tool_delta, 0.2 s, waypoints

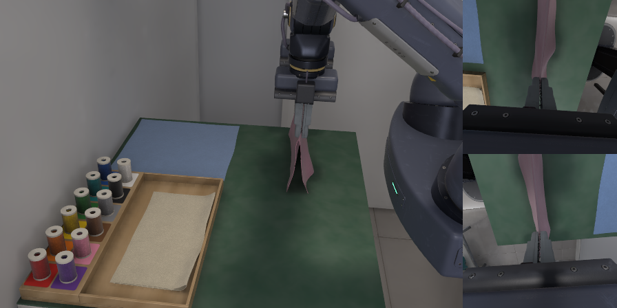R 163 448 1032, 0 100 0, -99 0 14, 2. L 139 448 864, 0 100 0, 99 0 -13, 2. Base. Camera 570, 0 50 86, 100 -1 0

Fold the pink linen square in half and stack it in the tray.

R522501486500500500498 L479499485500500500498 B500500500
